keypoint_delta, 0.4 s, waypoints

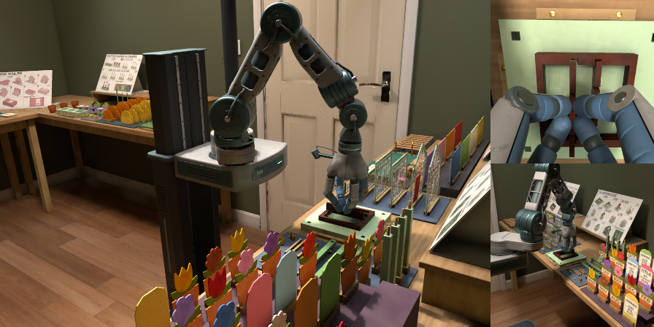R 255 494 1047, -4 100 3, 99 3 16, 9, tips 0 -14 156, 14 0 156, 0 14 156, -14 0 156. Base. Camera 552, -1 32 95, 100 4 0

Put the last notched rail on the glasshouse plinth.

R501502502508501501491500498t500507497i490499495m502489494r511499495
